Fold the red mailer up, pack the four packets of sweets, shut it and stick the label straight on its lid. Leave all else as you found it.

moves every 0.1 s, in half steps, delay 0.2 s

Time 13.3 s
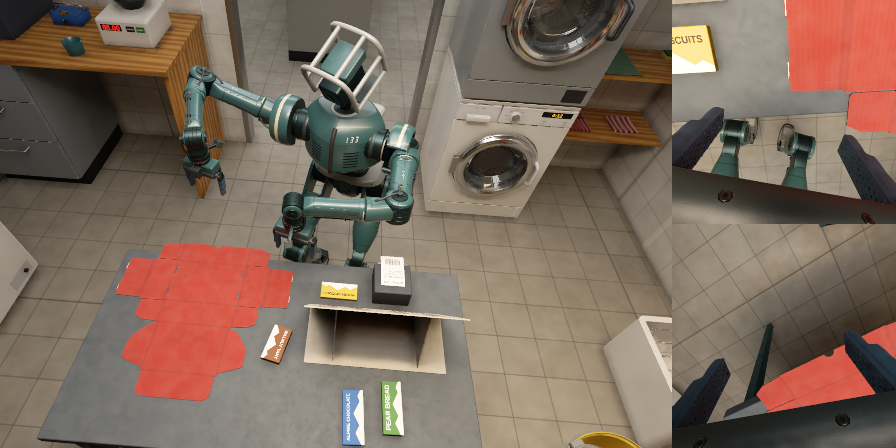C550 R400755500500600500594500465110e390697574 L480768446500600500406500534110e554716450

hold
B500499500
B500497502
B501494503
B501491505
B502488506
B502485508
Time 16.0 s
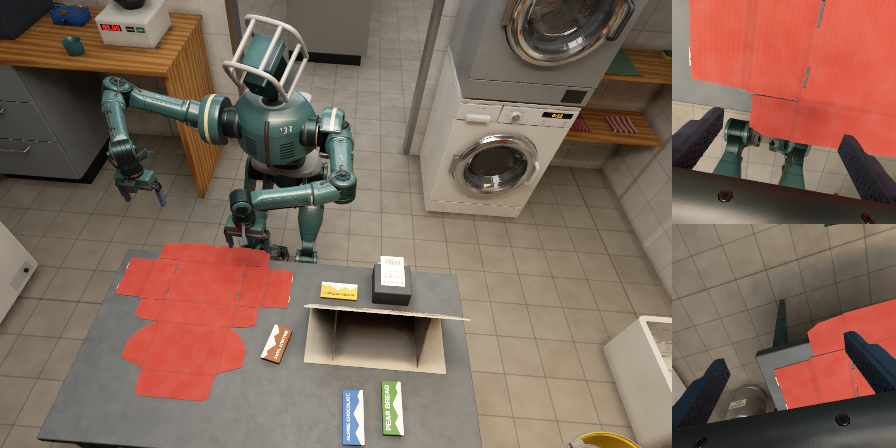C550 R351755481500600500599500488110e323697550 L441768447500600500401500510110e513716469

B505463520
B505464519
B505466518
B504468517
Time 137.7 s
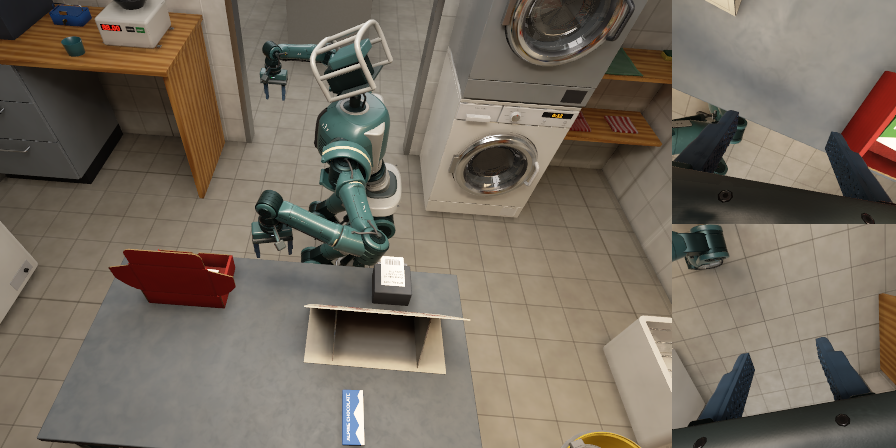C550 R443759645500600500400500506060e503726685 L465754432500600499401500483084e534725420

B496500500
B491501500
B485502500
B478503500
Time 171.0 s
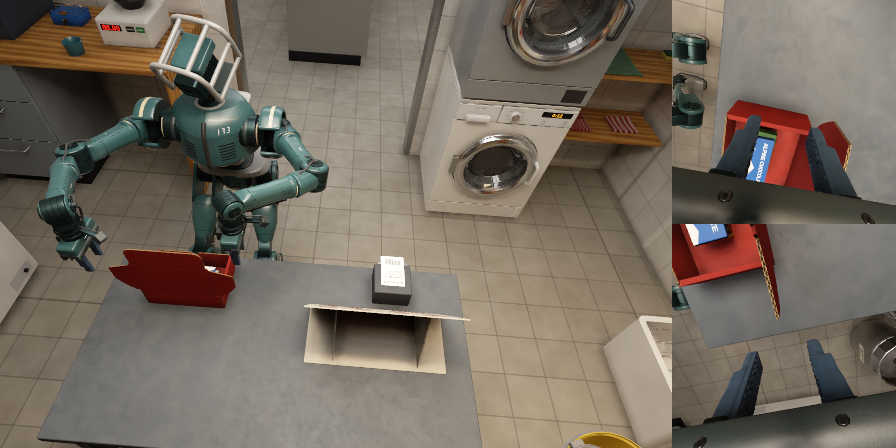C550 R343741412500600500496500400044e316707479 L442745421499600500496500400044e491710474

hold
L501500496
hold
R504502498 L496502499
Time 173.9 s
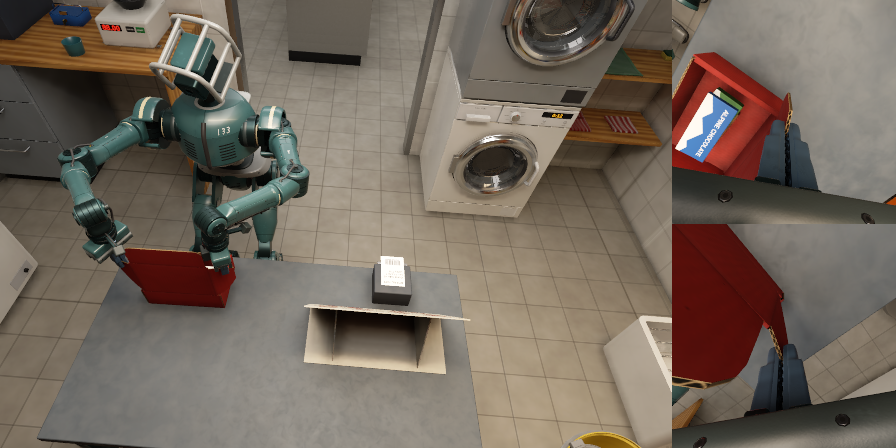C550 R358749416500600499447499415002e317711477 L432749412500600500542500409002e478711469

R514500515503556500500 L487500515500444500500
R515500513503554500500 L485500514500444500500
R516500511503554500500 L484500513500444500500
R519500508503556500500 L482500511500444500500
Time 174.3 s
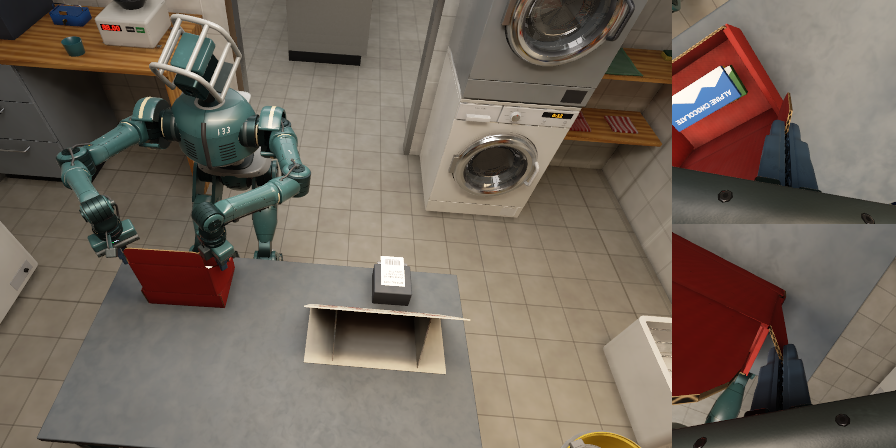C550 R361749419500600499418500443002e316710478 L430749416500600500575500434002e479711469

R520500507503556500500 L482500508500444500500
R519500506503554500500 L481500507500444500500
R520500504503554500500 L480500504499444502500
R519500506498548499500 L482502506496450502500
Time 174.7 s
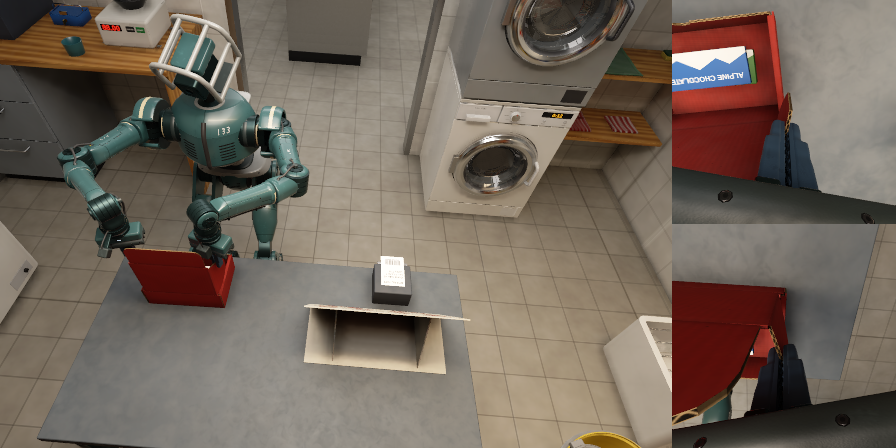C550 R365749421500600499402500480002e317710478 L426749418500600500595500469002e478710469

R515502507494540500500 L487504510492458501500e512494505
R511506515486528498500 L491506513482470503500e529492509
R507510522477520499500 L496510520475480502500
R504516530472510499500 L501516527469490502500
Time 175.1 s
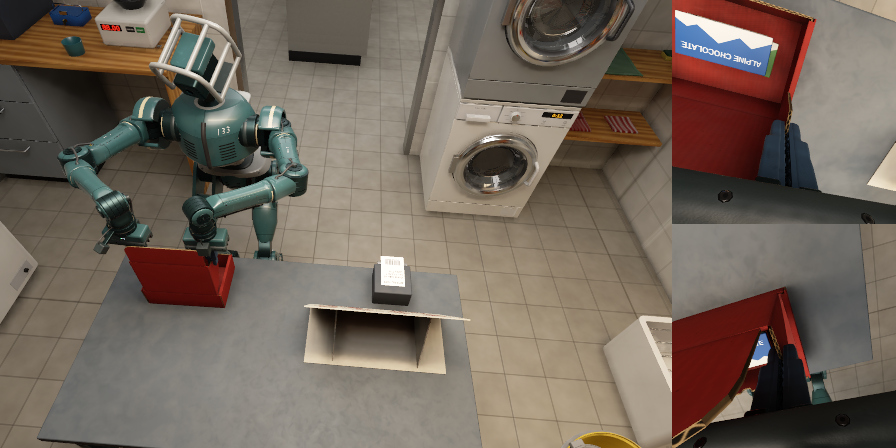C550 R369749422499600495401500512002e318709477 L422749420500600496600500503002e478709469

R502518531467504501500 L502518531465496504500
R500522531465502501500 L502522531463498503500
R500526531465502501500 L504524530462500502500
R499528528466502503500e466504521 L503528527463500503500
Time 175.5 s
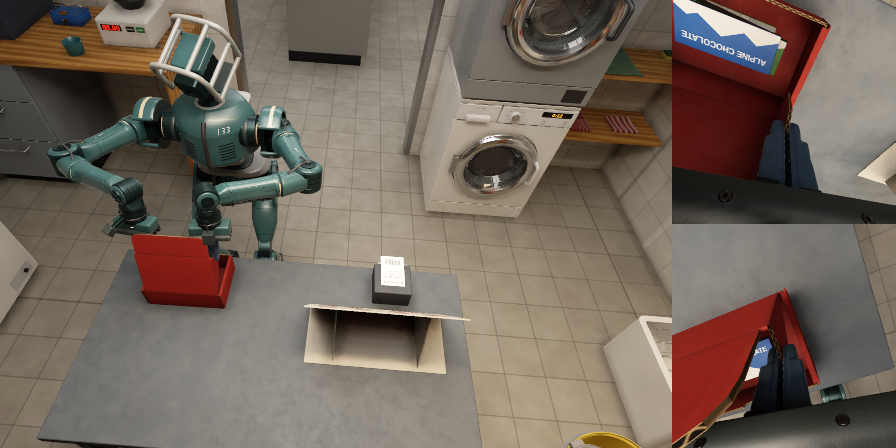C550 R370753428498596471402504518002e308710482 L422753426499596472600504508002e488710472

R499530526466502503500 L503528527463498503500
R499530523469502502500 L503528524466498503500
R499530520470502501500 L503528521469500502500
R498528517475502502500 L501526517473500503500
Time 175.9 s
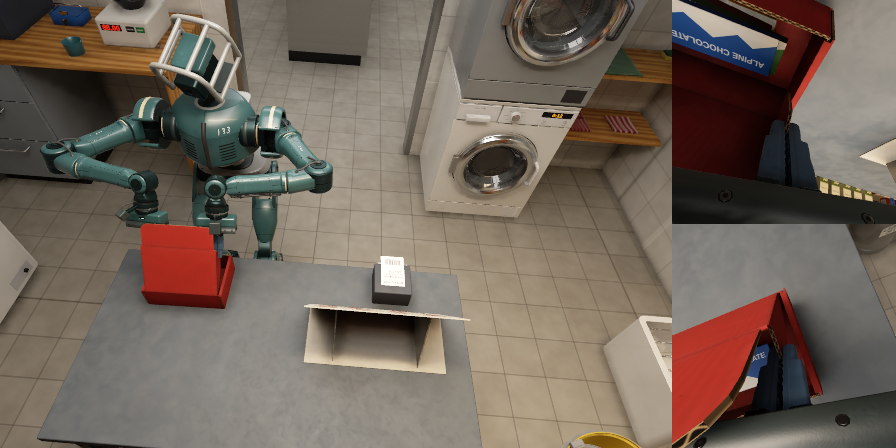C550 R370758434497584446402507516002e300712486 L422759431498584446600507507002e496712476

R498524514477502502500 L502522513476500503500
R498516506486500501500 L502514507
L500504503496498502500
hold
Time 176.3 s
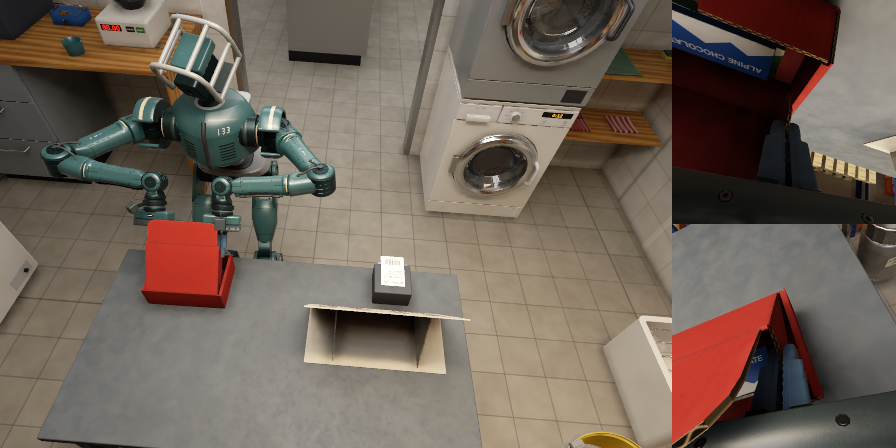C550 R370764437497572431401510514002e298716487 L422764435497572431599509505002e498716477

R498502499
L501500498500500500510
L503500500
L503500503500502500520
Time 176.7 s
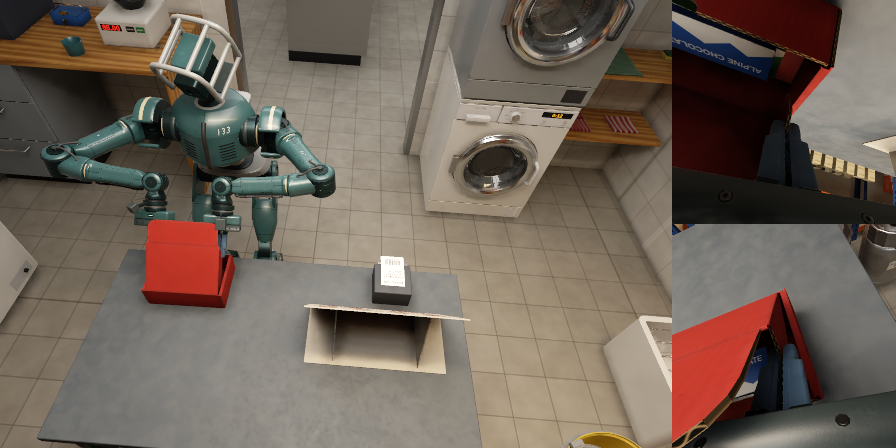C550 R370764437497572430401510514002e297717488 L422764435497572431599509505002e498717476

L500500503500502497500
L505496504500500497540
L516474521500500497540
L527452542501500498537
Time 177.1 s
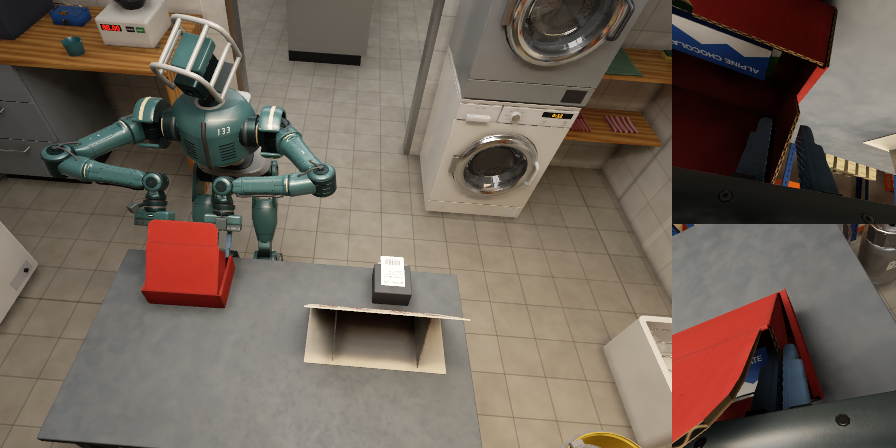C550 R370764437497572430401509514002e297717488 L423764435498572431600508505028e499717477

L523460535500500500500e525496516
L510484513e513534503
L500498500e498560493
Re500500500 Le495566493
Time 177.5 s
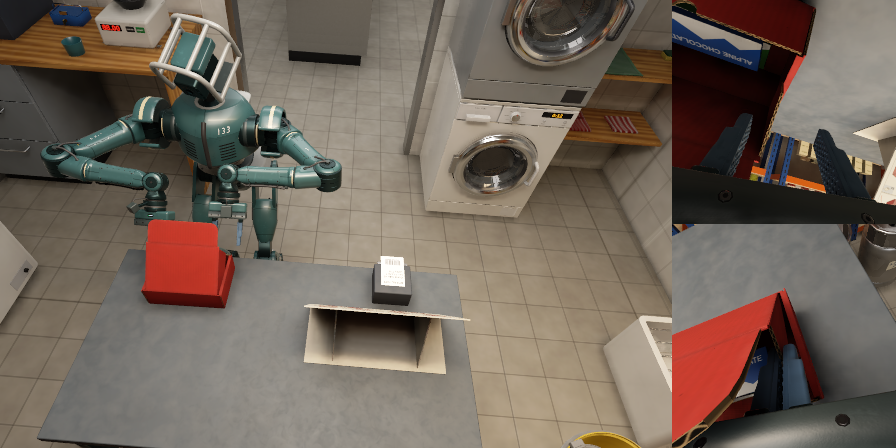C550 R370764437497572430401509514002e297717487 L427756442498572430600508504064e503715480

Le494564495
Le490564497
Le489566498
Le484566500
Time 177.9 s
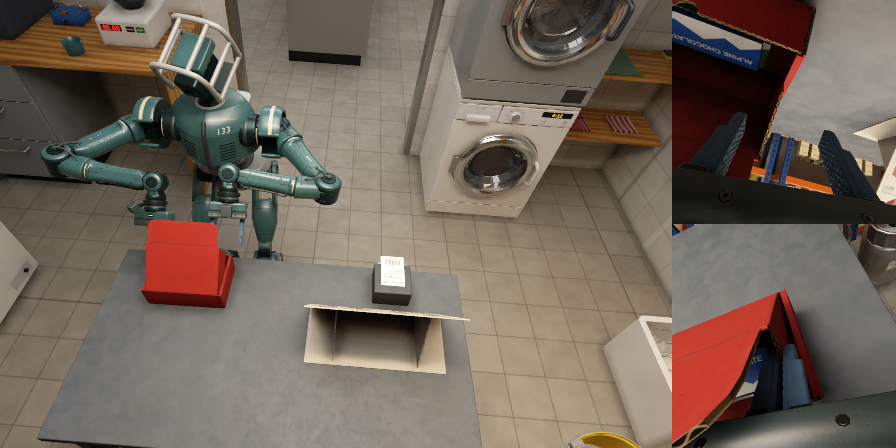C550 R370764437497572430401509514002e297716487 L427756442498572431600507504070e502728479

Le480564502
Le476564503
L511500496498502499516e494544510
L540498490496506499500e546504532
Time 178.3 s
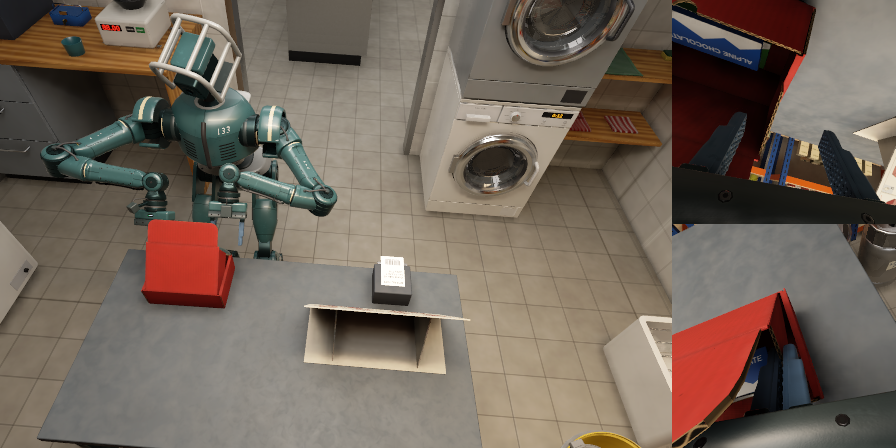C550 R370764437497572430401509514002e297716487 L427756442498572431600507504070e499741478

L554496486491516495500e579480549
L535498490485530490500
L508500494479542487500
L498500493476546485500
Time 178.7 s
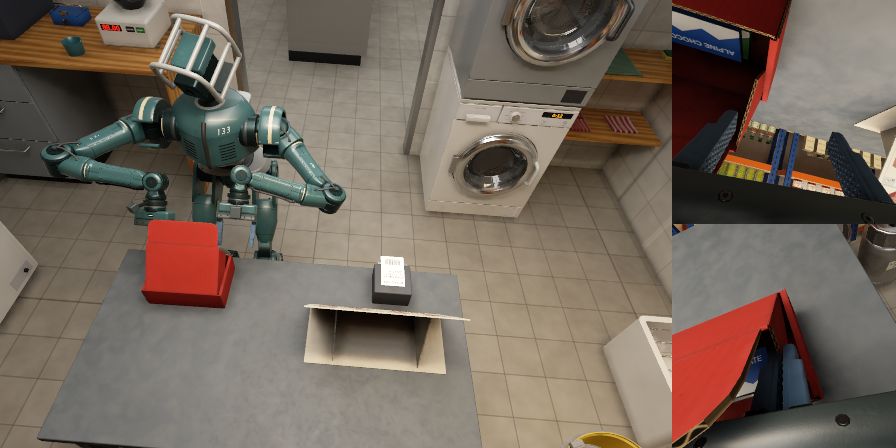C550 R370764437497572430401509514002e297717488 L435756440494569428600504496086e506745485

L497500492476546485500
L497500492476544488500
L497502495476544488500
L495502496476546485500
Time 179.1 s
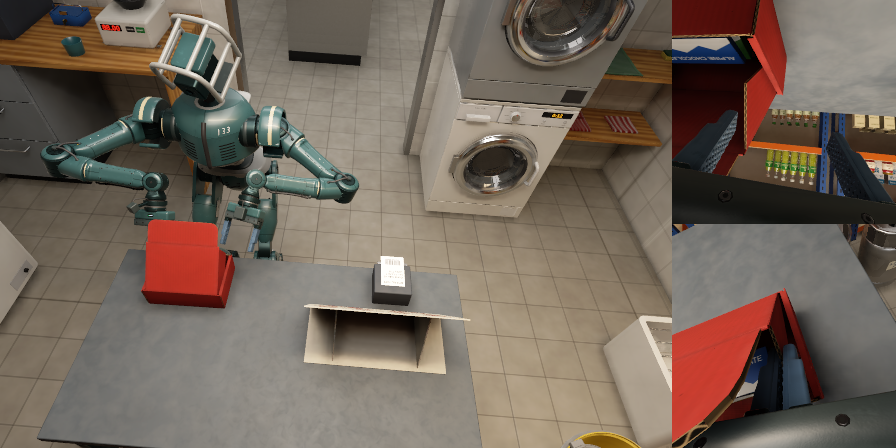C550 R370764437497572430401509514002e297717488 L435756438476558422593490463086e517743496

L495502496476546485500
L495504496478546486500
L495506496478546486500
L495506496478546486500
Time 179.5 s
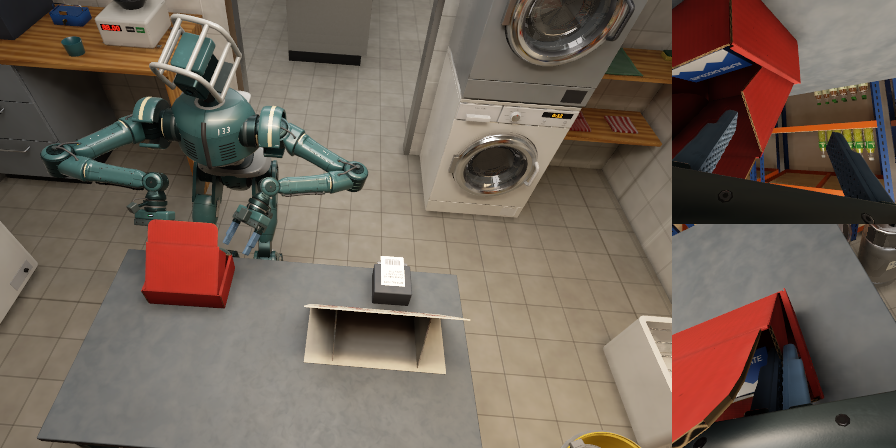C550 R370764437497572430401509514002e297717488 L434756437456549425574472438086e526740507

L494506498478546486500
L494504498476546485500
L494504498475544486500
L496504499476542488500
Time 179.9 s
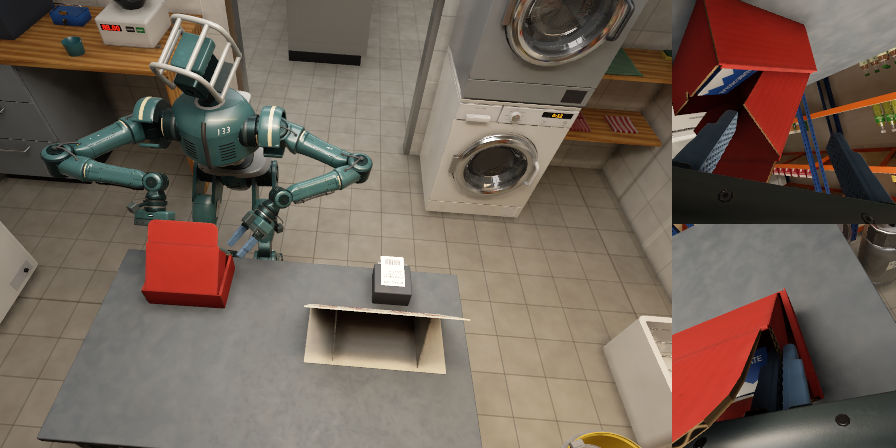C550 R370764437497572430401509514002e297717487 L433758437437543436546455424086e529736513

L496504499479538487500
L494504500480540486500
L490506502479542487500
L474516491482534490500
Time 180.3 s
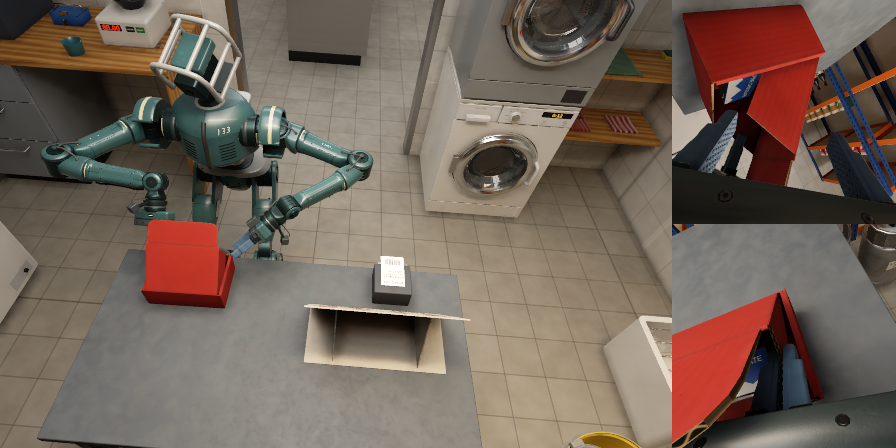C550 R370764437497572430401509514002e297717487 L432759436424541450518439423086e530734514

L451530477490522494500
L446532474495510496500
L454526479498502499488
L472514487
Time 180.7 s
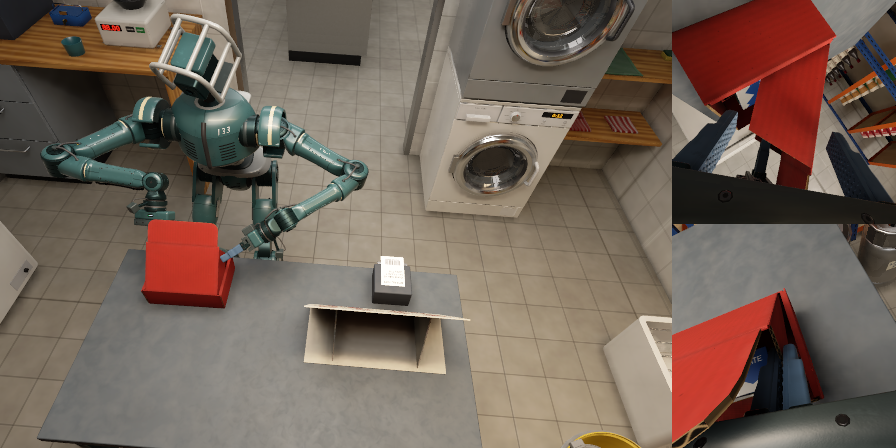C550 R370764437497572430401509514002e297717487 L425763433417541463498431428086e526738507

L488506495
hold
L499500502500500500488
hold
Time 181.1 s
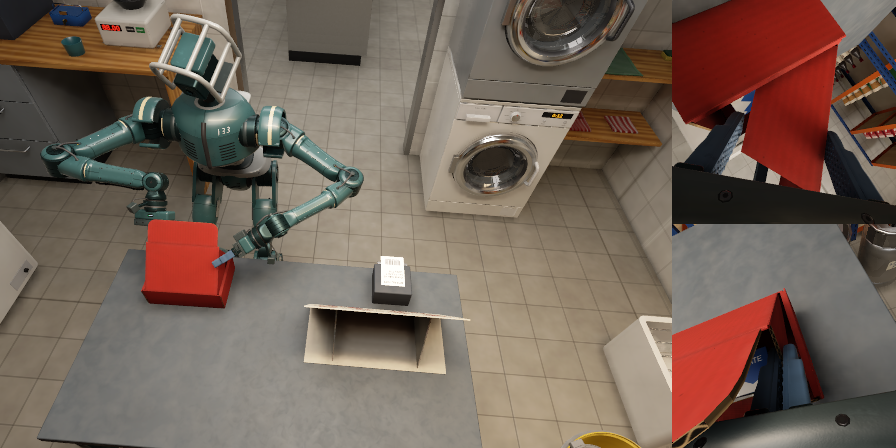C550 R370764437497572430401509514002e297717487 L420766431417541463498431428074e522741501

hold
hold
L500504503500502500492
hold
R498500499
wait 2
R497500497502500501510
R494500498502498501522
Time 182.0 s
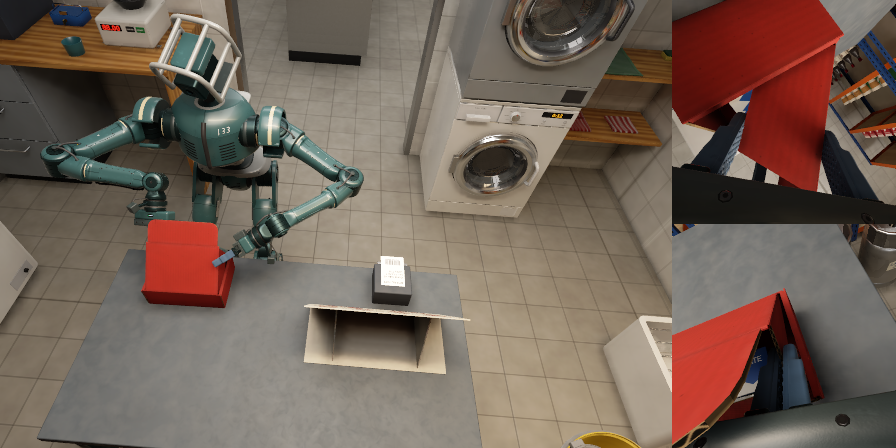C550 R370764437497571430401509514002e297717488 L420765431417541462498430428068e522741501

R497500497502496501500
R497496503500494503536
R488470524500496503500
R472444542
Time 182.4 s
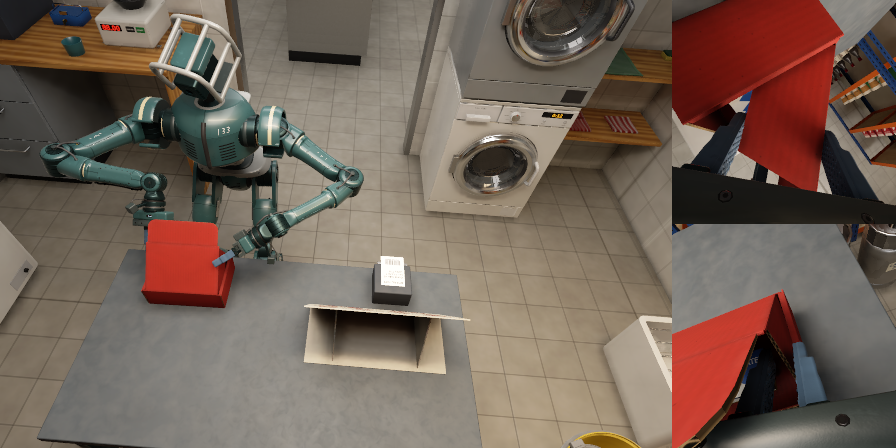C550 R369764437498572430401508512023e297717488 L420765431417541462498430429068e522741501

R441444531
R418460509502498501510e433486575
R430464495506486505500
R460458495511474509500
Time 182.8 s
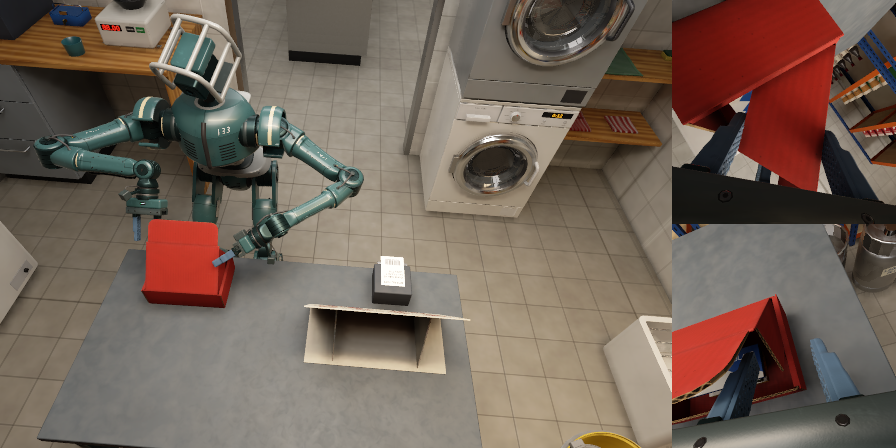C550 R363755443498572430401507510050e290713495 L420765431417540462498430429068e522741501

R485452495514464515500
R501452496515458516500
R507452495517456517500
R505452497517454517500
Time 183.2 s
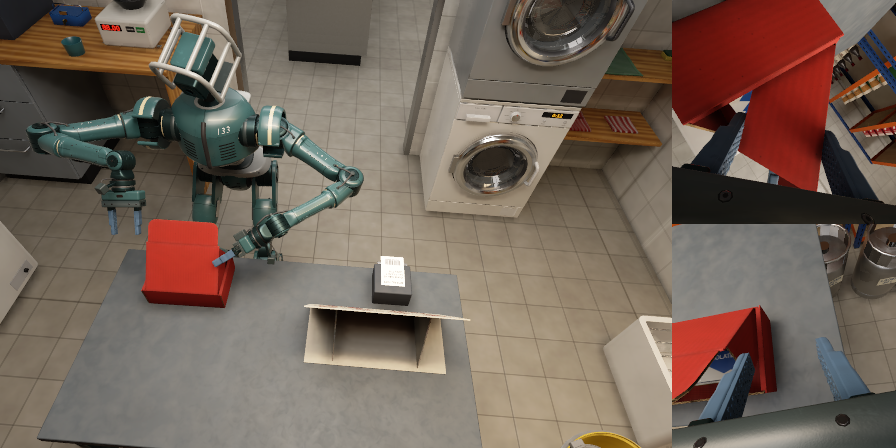C550 R352746442504576436400501494060e281710507 L420765431417540462498430429068e522741501

R505452497517454517500
R507456498517456517540
R515464495517456517540
R521474491517454517540e533474470
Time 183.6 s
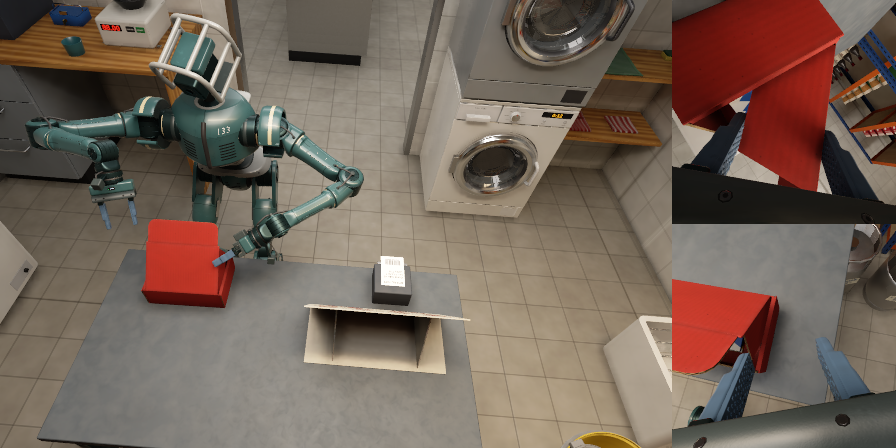C550 R353736441513585449408491461060e282706506 L420765431417540462498430429068e522741501

R530486486516454519536
R539496486514456517500
R543504484517456517500
R543506484517456517500
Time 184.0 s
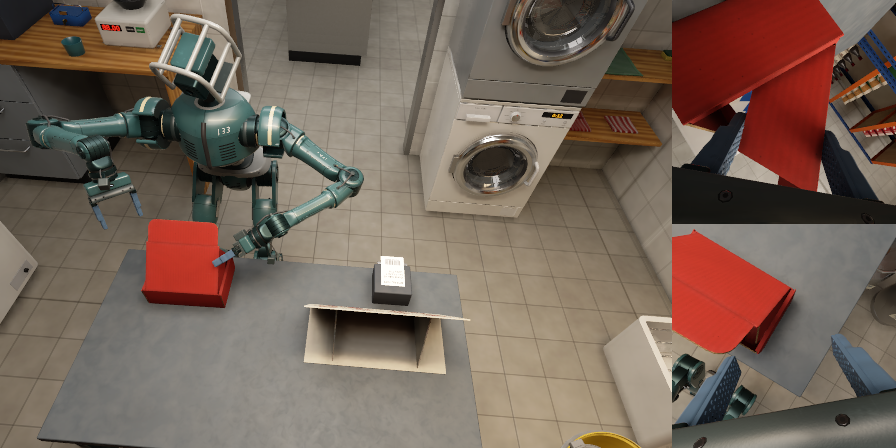C550 R358730439516592465427487432092e289701500 L420765431417540462498430429068e522741501

R544506482517456517500
R543506484515456516500
R543506484515456516500
R543504484517456517500
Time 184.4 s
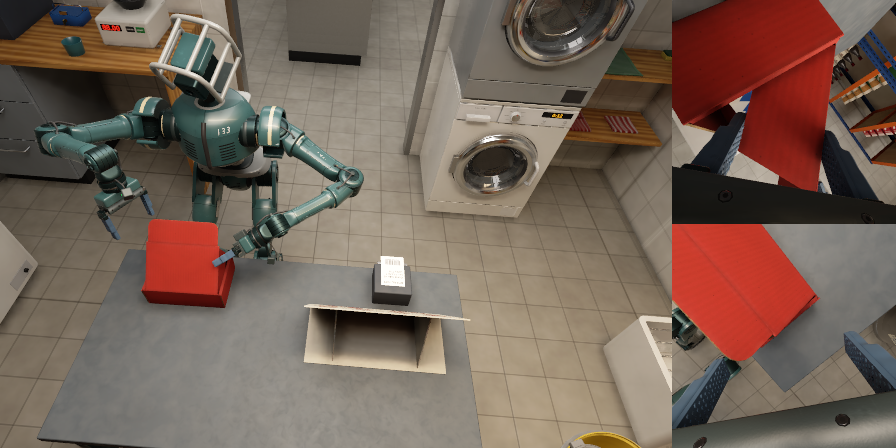C550 R367731436513597482455489411110e302699489 L420765431417540462498430429068e522741501

R546504484515458516500
R550506485514462515500
R571510487508476509500
R587510490
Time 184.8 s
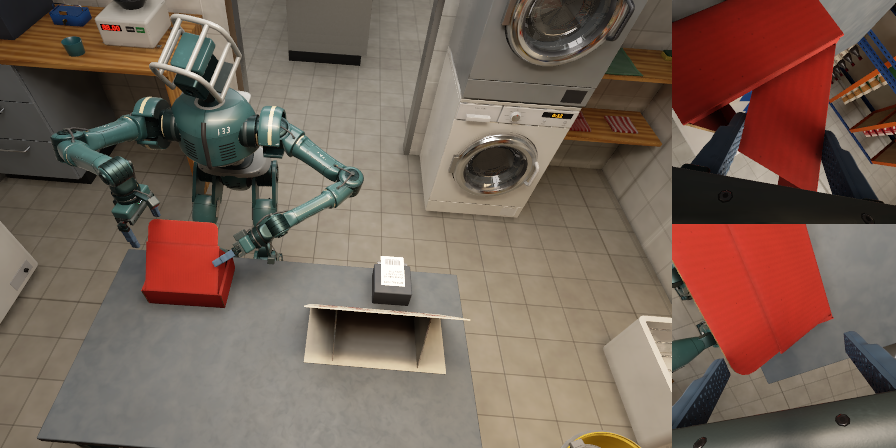C550 R377732433504600497486497401110e318697481 L420765431417540462498430429068e522741501

R561508497
hold
hold
hold
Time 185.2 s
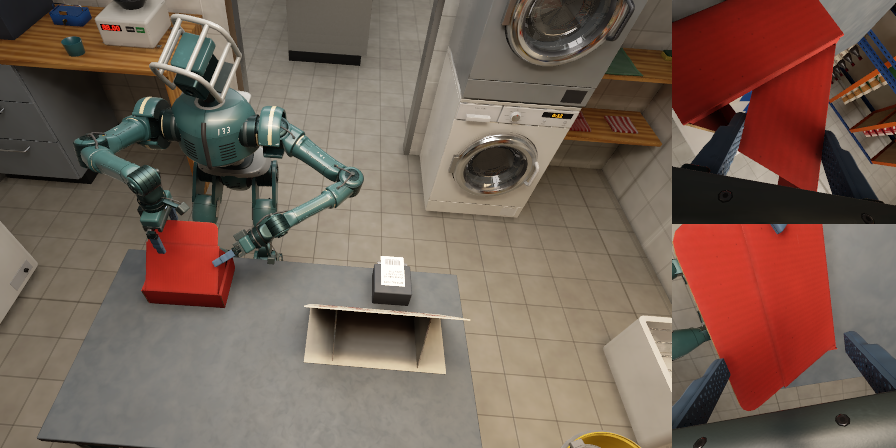C550 R391734431500600501497501400110e334697477 L420765431417540462498430429068e522741501

R501524498
R500548500
R499552510
R500542518
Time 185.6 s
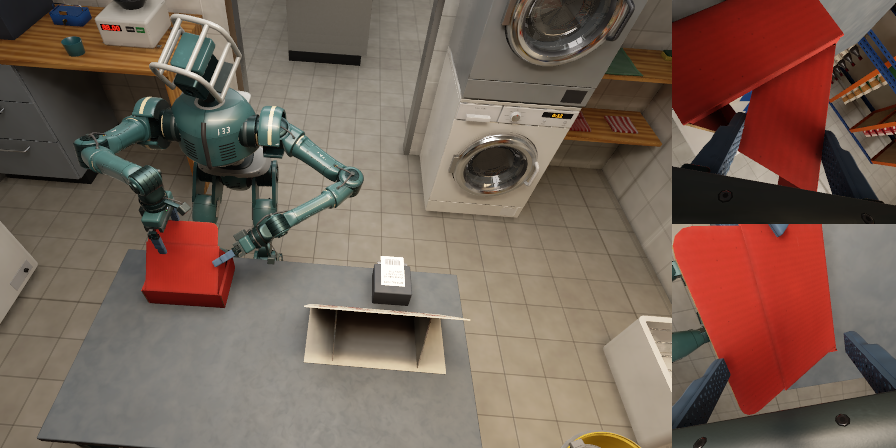C550 R391735431500600500497500400110e334698477 L420765431417540462498430429068e522741501

R500542518
R500546513 L500500500504500498500
R500548506
R500548497
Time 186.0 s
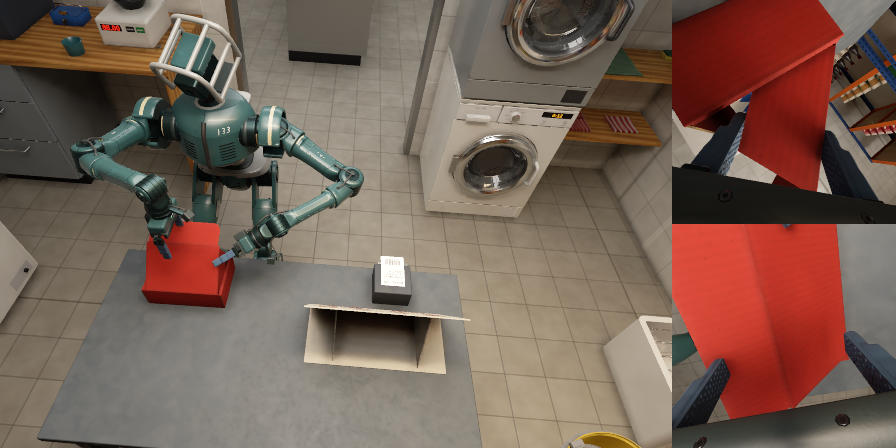C550 R391745434500600501497501400110e330702476 L420766431417540462498429429068e522742501

R499546489
R499546483e501514496
R498542475
R498538469
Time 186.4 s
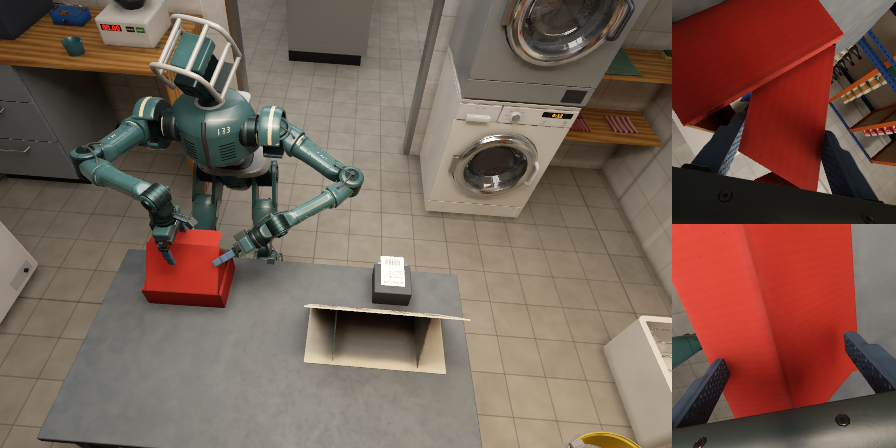C550 R392754435500600501497501400110e328707475 L420765431417540462498430429068e522741501

R498532462
R500526463497500500485
R498514480
R500504500496500499472
